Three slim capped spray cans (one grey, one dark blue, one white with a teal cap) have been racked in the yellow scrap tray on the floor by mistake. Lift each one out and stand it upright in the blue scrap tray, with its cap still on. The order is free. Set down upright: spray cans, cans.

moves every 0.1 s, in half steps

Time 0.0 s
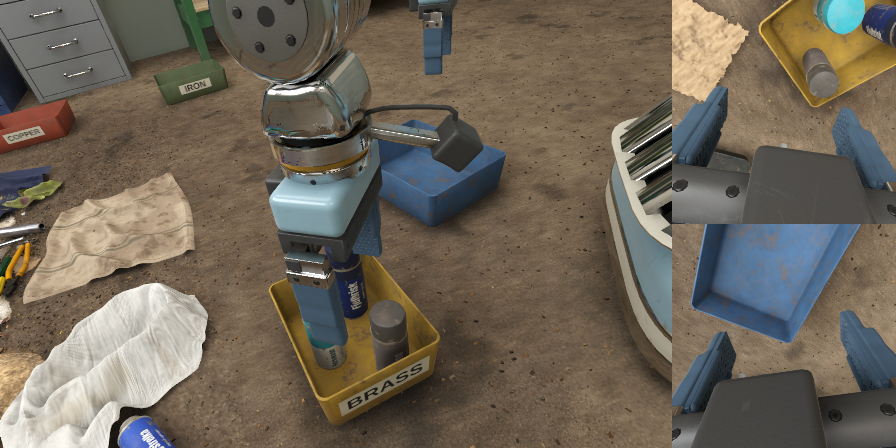C538 R536556434500600500533500594094e581433419 L495565312500600500533500594094e539440300

R500498500 L500496500500500500464
R506498517 L499500510501504501500
R517496542 L497506525501510504500
R527496572 L496512541503518508500
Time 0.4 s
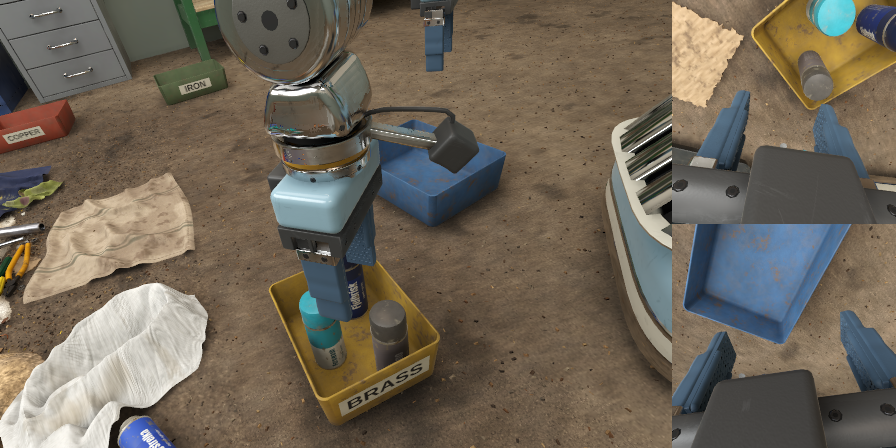C538 R538556439500600500533500594094e582433421 L494566315498600501537500593058e539440300

R534498593 L493516552506526511500
R538498606 L493518558507532513500
R541496612 L492518557508536514500
R540496610 L493516555510538516500
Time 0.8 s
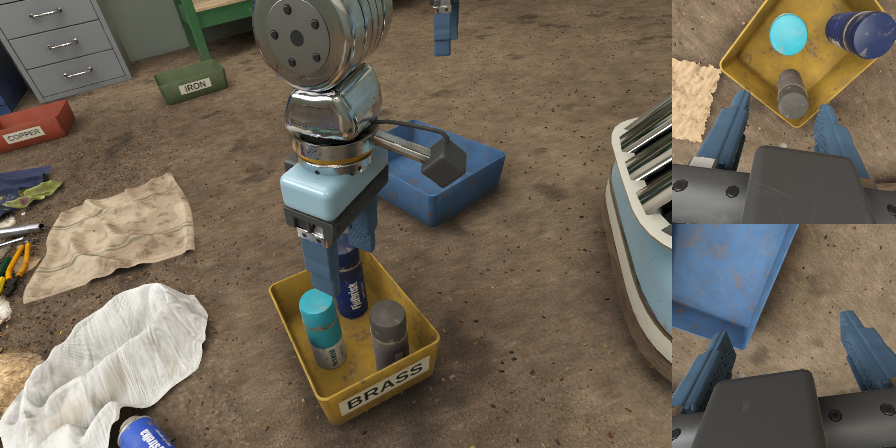C538 R546556460500600500533500594094e588434434 L493570325491599507557500582058e538443304

R538496606 L493516552511538514500
R534498593 L493516555511538514500
R528498579 L493516555513536513500
R521496558 L493516555514536511500
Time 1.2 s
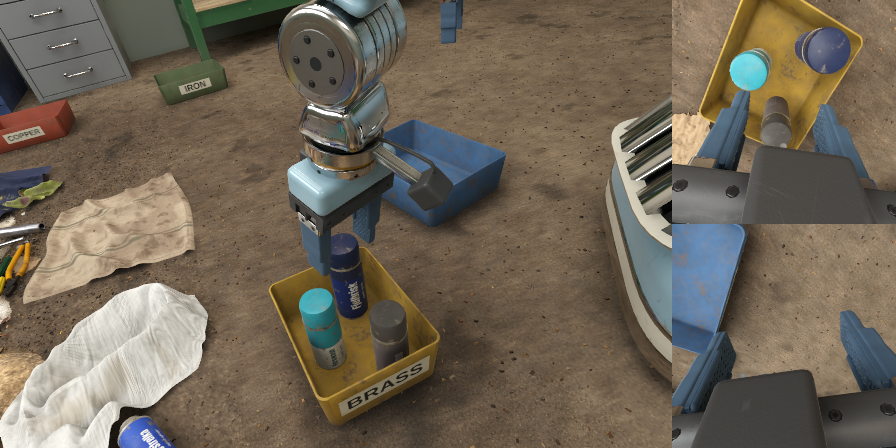C538 R552557477500600500533500594094e593437444 L491574336485597517576500565058e536447303

R514496540 L494514557514536511500
R509496523 L496516552511532508500
L496514550510526507500
L497512542508520506500
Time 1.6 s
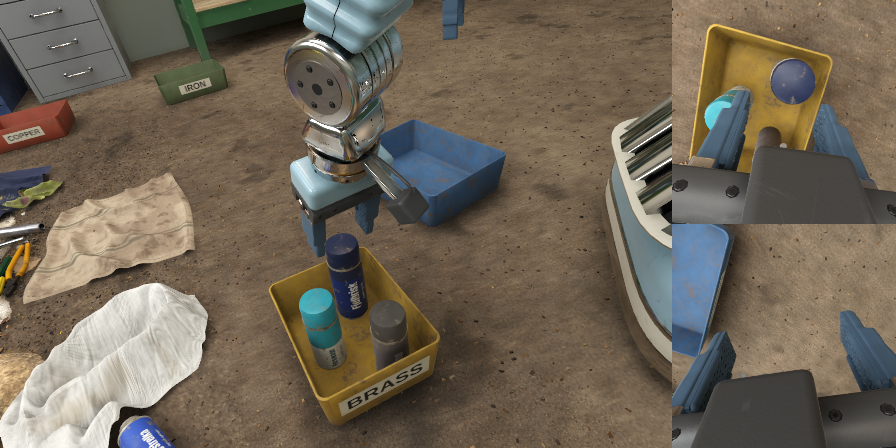C538 R553556482500600500533500594094e595439447 L490577347485595528587500549058e533454300

L497508534507514504500
L500504523504508501500
L499500510
hold
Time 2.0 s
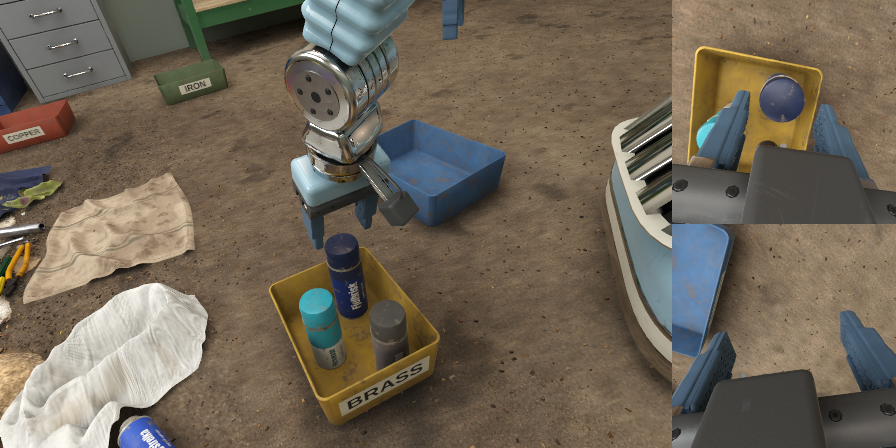C538 R553556482500600500533500594094e595438447 L490578350485594531590500544058e532458300

hold
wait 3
R501494499 L501494499
hold
hold
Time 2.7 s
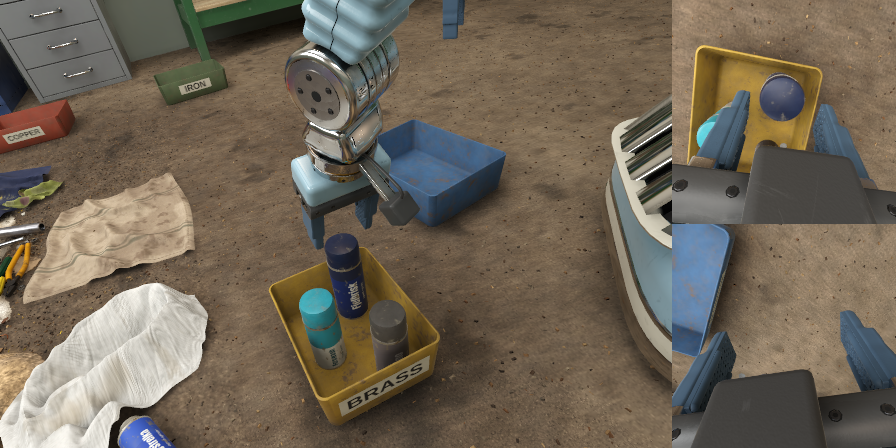C538 R553556481500600500533500594094e595438447 L490578350485594531590500544058e532457300

R500496500
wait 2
L499508504
L496526510
L494552514
L492574514
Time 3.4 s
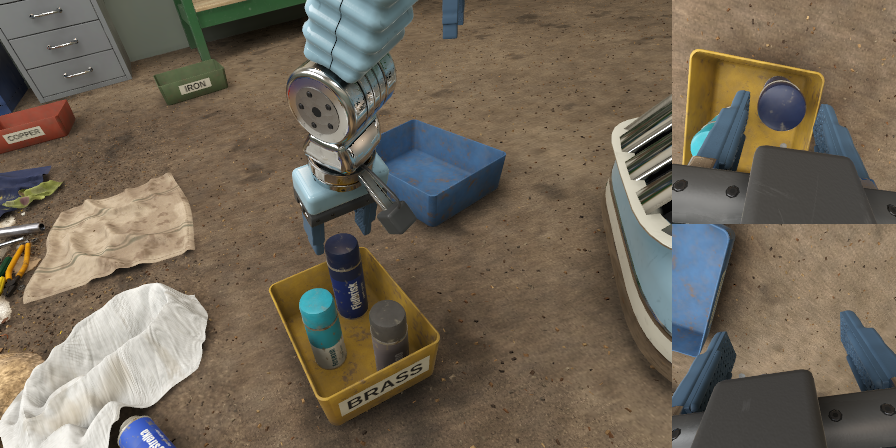C538 R553556481500600500533500594094e595438447 L489583352485594531590500544058e531462302

L493580513
L497574508
L499556504
L500542500
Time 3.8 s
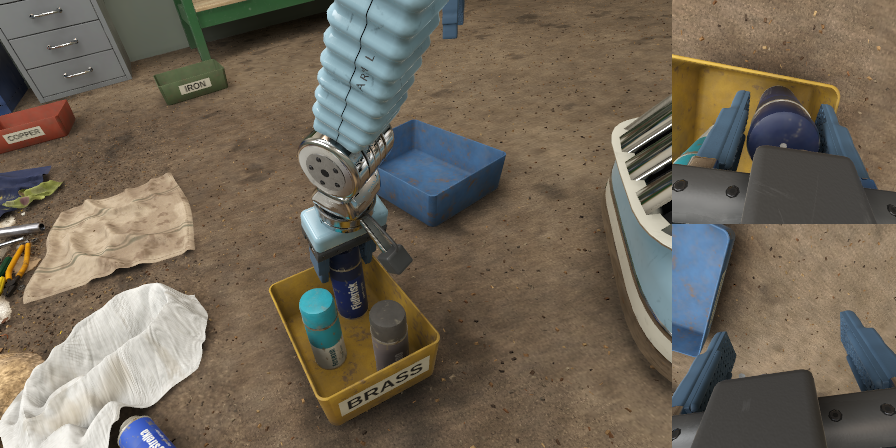C538 R553556481500600500533500594094e595438447 L488598354485594531590500544058e530477304

L500522500
hold
L500498500
L500496500501500501487
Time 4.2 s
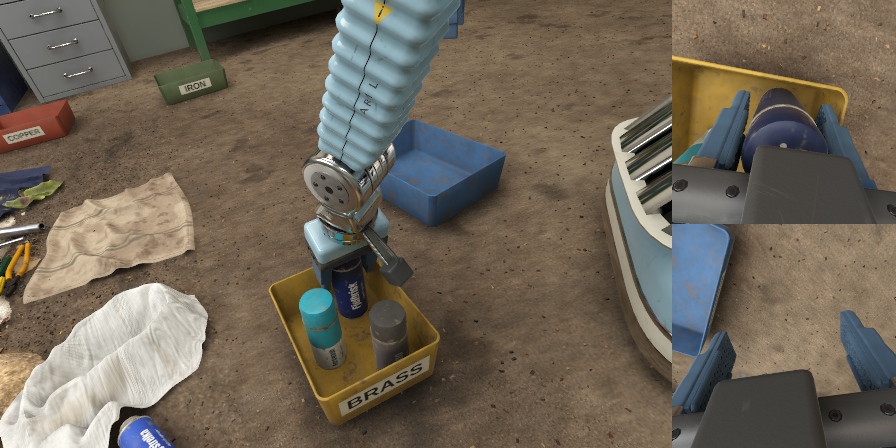C538 R553556481500600500533500594094e595438447 L488602354485594531590500544058e530480305

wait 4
L500498500500500500494
hold
hold
L500474500
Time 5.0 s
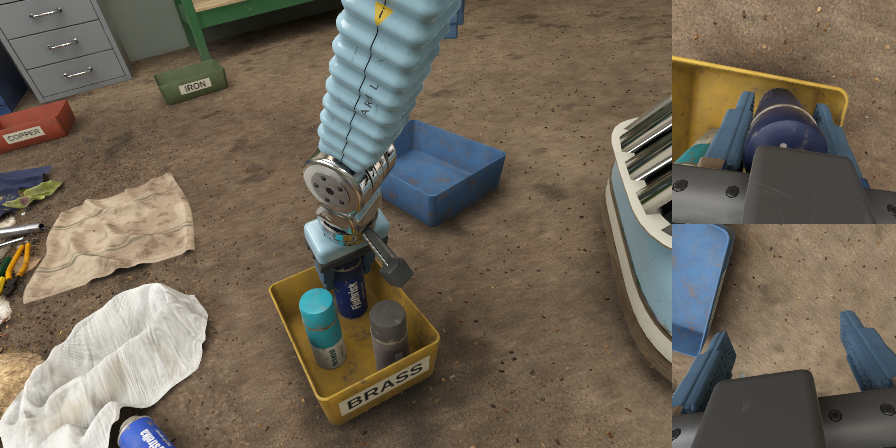C538 R553556481500600500533500594094e595438447 L488602354485594531590500544050e530480305

L500450500
L500422500
L501412499
L501412501
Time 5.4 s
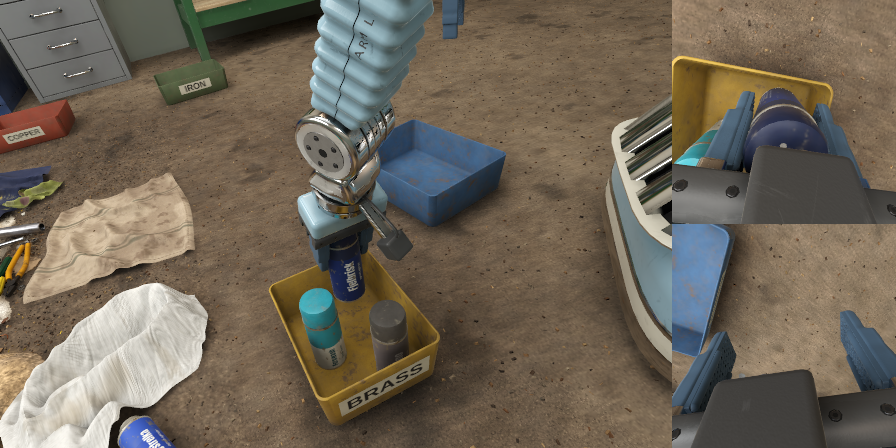C538 R553556481500600500533500594094e595438447 L488589354484594531590500544050e530468304

L501430504
L501458504
hold
hold
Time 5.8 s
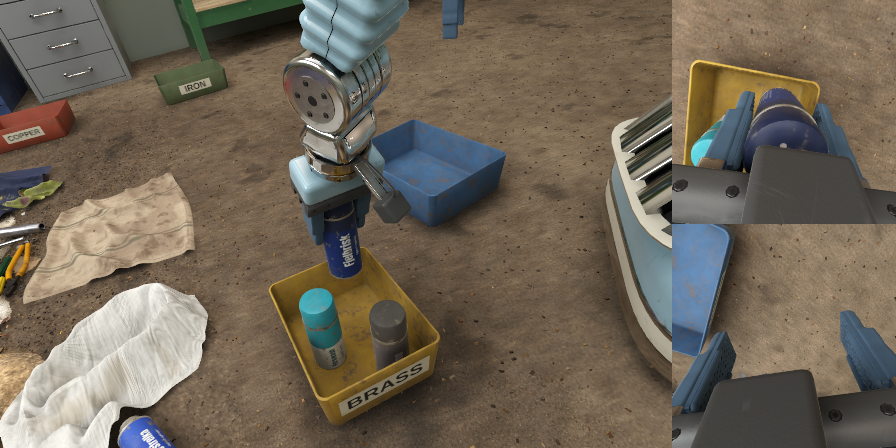C538 R553556481500600500533500594094e595438447 L488580354485594531590500544050e532460303

hold
hold
L506476511
L511454528
L523444557
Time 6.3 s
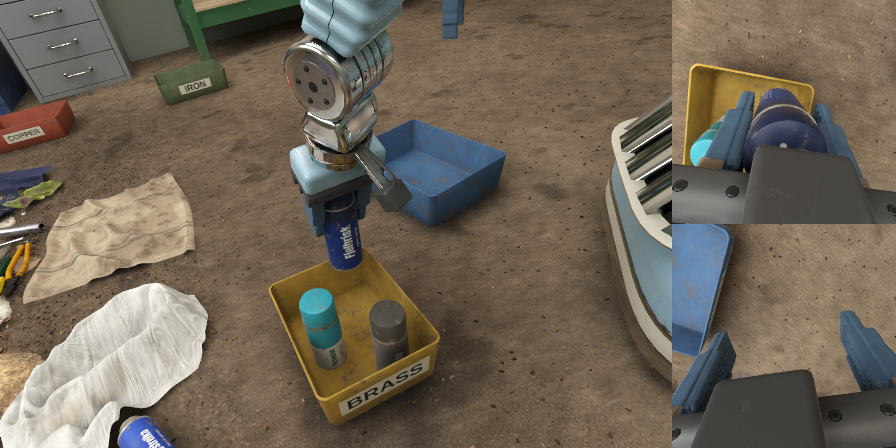C538 R553556481500600500533500594094e595438447 L489576357484594531590500544050e533457304

L534452579
L543466599
L544480606
L545494610
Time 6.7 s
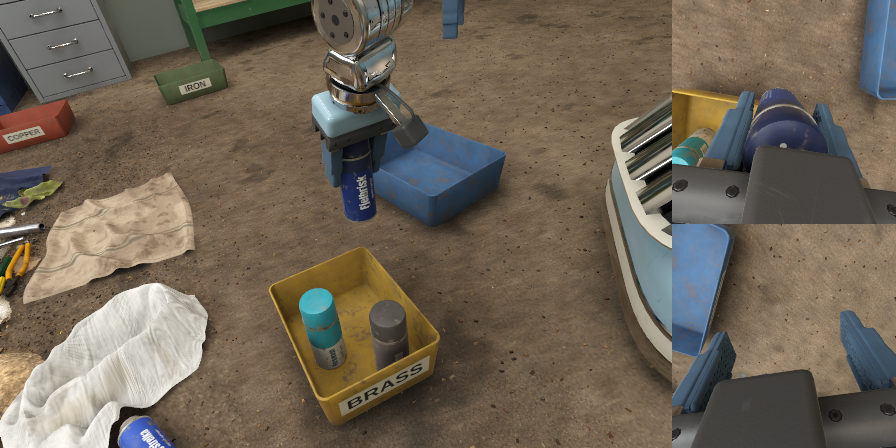C538 R553556481500600500533500594094e595438447 L496570374485594531590500544050e537451319

L547502609
L547506609
L545508610500500500500
L545508610
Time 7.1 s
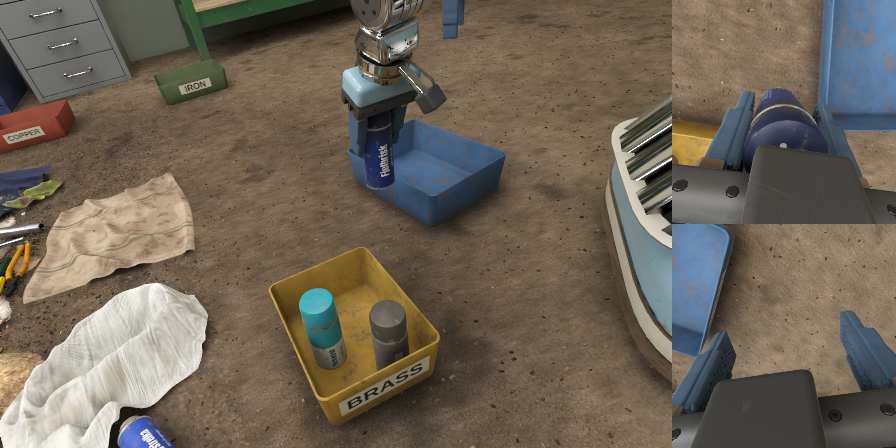C538 R553556482500600500533500594094e595438447 L505571396485594531590500544050e544453337

L545508610
L545512607
L544520606
L543532602
